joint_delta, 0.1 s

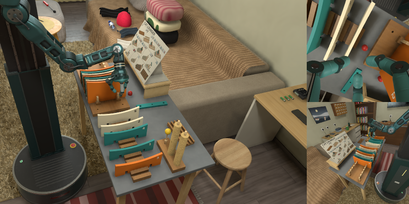R joints -77 28 83 -42 -103 -107, 260 428 1018, 0 0 -100, -99 15 0, 34, tips 0 -25 152, 22 13 152, -21 12 152. Torso joints 838. Base. Camera 1349 -63 2014, -62 42 -66, 47 88 11

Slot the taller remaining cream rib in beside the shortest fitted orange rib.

R497499503498497501501t500500499i500500500m500500500 B500500500
